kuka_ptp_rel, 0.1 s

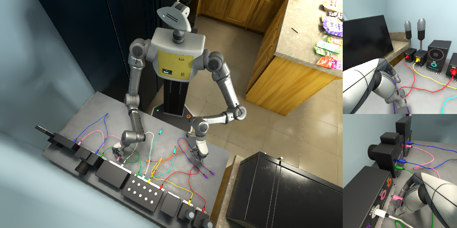R joints 25 11 -22 86 -11 -98 141, 687 -257 55, 56 17 -81, -22 -91 -34, 0, tips 18 43 122, 19 65 123, 7 48 68, -11 47 60. L joints 25 43 -42 125 8 -95 108, 600 239 164, 26 -27 -93, -71 -71 0, 10, tips 17 -32 122, 18 -70 123, 7 -47 80, -11 -43 71. Torso joints 826. Base. Camera 892 105 1229, -47 -6 -88, -20 98 4

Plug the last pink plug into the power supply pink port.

R: PTP_REL {A1 0.31, A2 -0.09, A3 0.21, A4 -0.86, A5 0.14, A6 0.50, A7 0.27}
L: GRIP(9.6)
